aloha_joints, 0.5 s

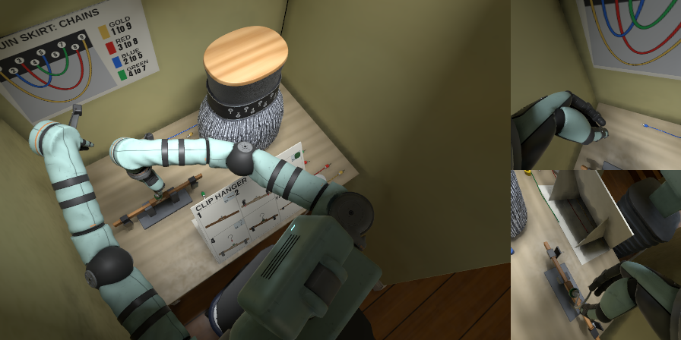R joints 91 11 -57 46 127 -130 -85, 567 14 948, 44 3 -90, -90 -5 -44, 24, tips 13 21 105, 17 57 105, 4 58 106. L joints 92 19 -17 43 72 -114 109, 702 82 1096, -2 -53 -85, -76 -54 36, 2, tips 13 -32 105, 18 -46 105, 4 -47 105. Torso joints 234. Base. Camera 140 122 1890, 22 -35 -91, -72 -68 9
[1.601, 0.330, -0.304, 0.750, 1.253, -1.983, 1.898, 0.03, 0.013, -0.032, 0.105, 0.018, -0.046, 0.105, 0.004, -0.047, 0.105, 1.593, 0.197, -0.990, 0.807, 2.220, -2.267, -1.484, 0.30, 0.013, 0.021, 0.105, 0.017, 0.057, 0.105, 0.004, 0.058, 0.106, 0.234, 0.000, 0.000, 0.000]

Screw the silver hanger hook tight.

[1.601, 0.329, -0.305, 0.746, 1.251, -1.978, 1.894, 0.03, 0.013, -0.032, 0.105, 0.018, -0.046, 0.105, 0.004, -0.046, 0.105, 1.542, 0.213, -1.020, 0.894, 2.104, -2.332, -2.352, 0.30, 0.013, 0.022, 0.105, 0.017, 0.057, 0.105, 0.004, 0.058, 0.106, 0.235, 0.000, 0.000, 0.000]
